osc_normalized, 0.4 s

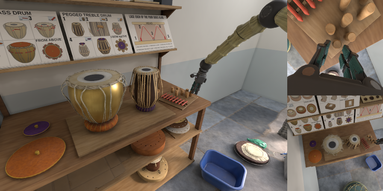R 830 -648 65, 17 12 -98, 57 -82 0, 38. Base. Camera 347 424 581, 63 -62 -46, -70 -72 1

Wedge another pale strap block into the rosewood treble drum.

[0.004, 0.003, 0.002, 0.000, 0.000, 0.000, 0.76, 0.000, 0.000, 0.000]
